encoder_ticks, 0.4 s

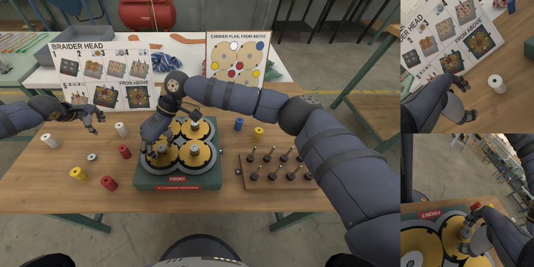R joints 77 4 -84 78 109 -73 -61, 426 131 108, 0 -1 -100, -64 77 0, 43, tips 16 16 125, 24 74 126, 6 74 125, -10 40 66, -22 39 60. L joints 86 72 -104 96 62 -40 41, 570 419 61, 0 0 -100, -100 -4 0, 50, tips 15 -14 124, 24 -79 126, 6 -79 125, -10 -40 66, -21 -39 59. Torso joints 687. Base. Head 0 52. Camera 126 1 571, 62 0 -78, 0 -100 0
2930,2096,1089,2933,3283,1220,1350,43,16,16,125,24,74,126,6,74,125,-10,40,66,-22,39,60,3025,2871,860,3141,2756,1588,2515,50,15,-14,124,24,-79,126,6,-79,125,-10,-40,66,-21,-39,59,687,0,0,2048,2048,2636

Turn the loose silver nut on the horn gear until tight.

2929,2097,1090,2932,3283,1219,1349,39,15,21,125,24,72,126,6,72,125,-10,40,66,-22,39,60,3025,2870,860,3141,2756,1587,2516,50,15,-14,124,23,-80,126,6,-80,125,-10,-40,66,-21,-39,60,687,0,0,2048,2048,2636
